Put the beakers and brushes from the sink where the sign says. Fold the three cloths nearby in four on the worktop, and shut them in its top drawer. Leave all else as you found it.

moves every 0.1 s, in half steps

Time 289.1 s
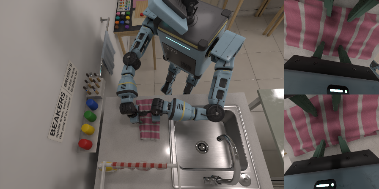C563 R480767335526596501503500400043e472702411 L499764335484599499498500600044e584720325

R498512500 L500512500
hold
R500510500
hold
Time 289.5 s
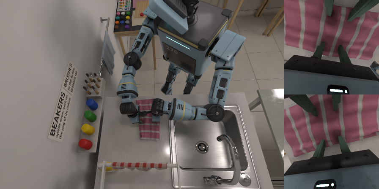C563 R480767335526597501503500400043e473702411 L500765335484599499498500600044e585720325

R500510500500500500505
hold
hold
R500510500500502500497
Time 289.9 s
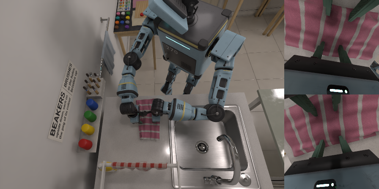C563 R480767335526597501503500400047e473702411 L500765335484599499498500600044e585720325

hold
R500510500500500500500 L500510500
R498512500500500500497 L500512500500500500496
hold
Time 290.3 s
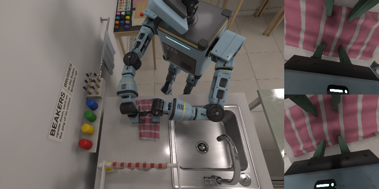C563 R480767335526597501503500400042e472702411 L500765335484599499498500600044e585720325

hold
hold
R500512500500500500496 L500512498500500498496
hold
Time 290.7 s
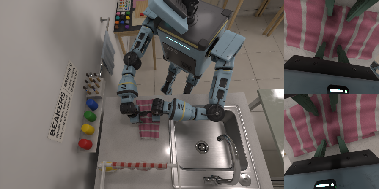C563 R480767335526597501503500400038e472703411 L500765336484599500498500600037e585720325

R498512500500500500497
hold
R498512500500500500497 L498512498500500500496
hold
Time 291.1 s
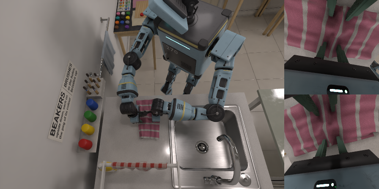C563 R480767335526597501503500400032e472703411 L500765335484599500498500600033e584720325

R500512500500500500497 L500512498500500500495
hold
R498512498500500498497
hold
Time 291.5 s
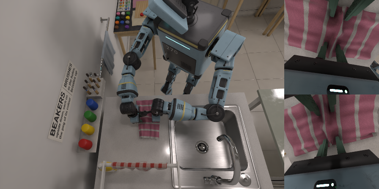C563 R480767335526597501503500400027e472703411 L499765335484599500498500600028e585720325

R500512500500500500497 L500512498500500498496
hold
R500512500500500500497 L500512498500498498496
hold
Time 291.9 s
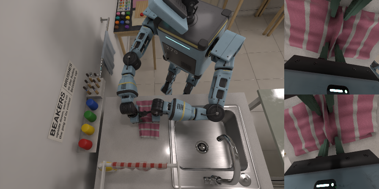C563 R480767335526597500503500400022e472703411 L499765335484599500497500600021e584720325

R500512500500500500497 L500512498500500500500
hold
R498512500500500498497 L500512498500500500496
hold
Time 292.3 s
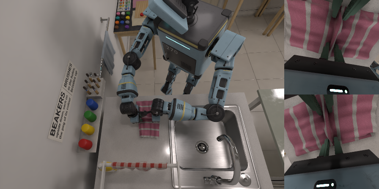C563 R480767335526597500503499400017e472703411 L499765335484599500498500600017e585720325

L500512498500500498497
hold
R500512500500500500496 L500512498500500498497
hold
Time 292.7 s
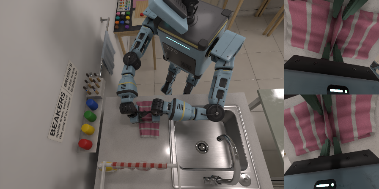C563 R480767335526596500503499400013e472703411 L499765335484599500498500600012e584720325

R500512500502500500496 L500512498500500500497
hold
R500512500500500500497 L500512498500500500497
hold
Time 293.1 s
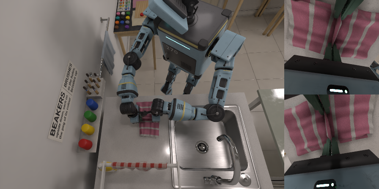C563 R480767335526597500503499400005e472703411 L499765335483599500498500600004e584720325

R498512500500500500497 L500512498500500498497
hold
hold
L500512498500498500504
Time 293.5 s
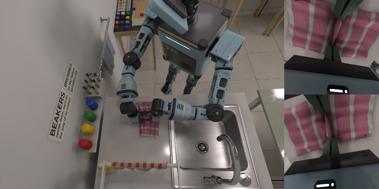C563 R480767335526597500503499400003e472703411 L499765335484599500498500600003e584720325

hold
R500512502502502500504
hold
hold
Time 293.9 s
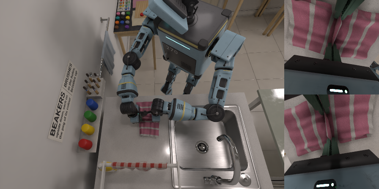C563 R480767335525597500503499400004e471703411 L499765335483599499497500600003e585720325

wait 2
R498504500 L500504498500500498500
R498494500502500498500 L500496498
R500482502 L500482498
R500468502 L502468500
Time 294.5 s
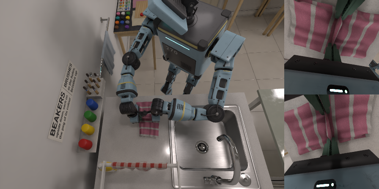C563 R480764335526597501503500400004e471702411 L499762335484599500497500600003e584720325

R500464502 L502462500
R500466500e494476499 L500464500500500498500
R500466498 L498466498
R498462498 L497464495498500498500
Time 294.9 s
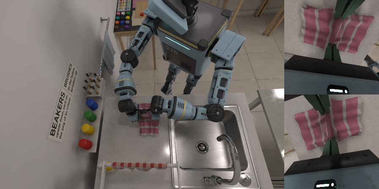C563 R480756335526597501503500400004e469697412 L499754335485599499497500600003e583716324

R497462495496500499500 L497462493496500499500
R496460491492500498500 L496460491494500501500
R496458489492500498500 L496460489492500500500e491470494
R496458489494500499500 L494458489492500498500
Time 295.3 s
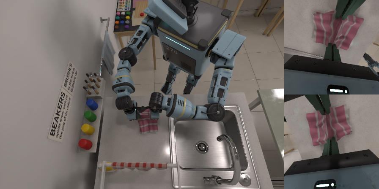C563 R479746333526596496503495400004e467693412 L498744333485599494497506600003e581711322

R496458489494500501500 L494458489492500498500
R496460489492500500500 L494460489494500499500
R494456489492500500500 L495458487492500500500
R494460489492500498500 L494460489492500500500
